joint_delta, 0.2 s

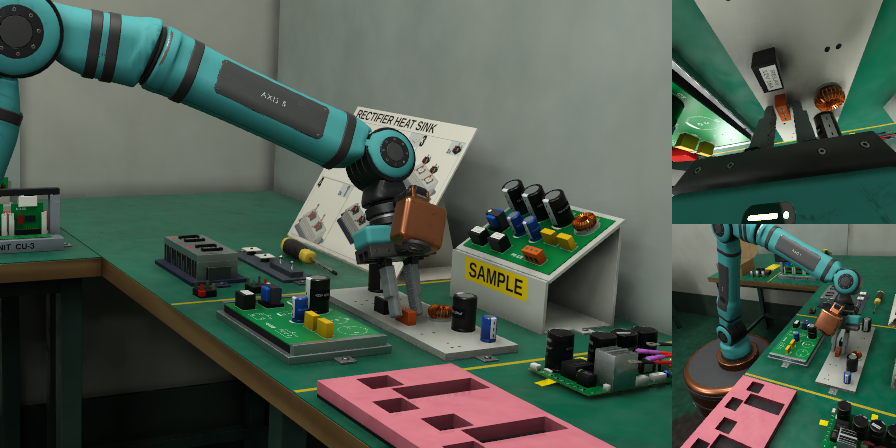R joints 31 13 100 -27 65 91, 634 -446 33, -15 -40 -91, 94 -34 0, 24. Camera -610 -1416 442, 73 66 -18, 67 -74 4

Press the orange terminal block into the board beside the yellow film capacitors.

R500500501500499501500
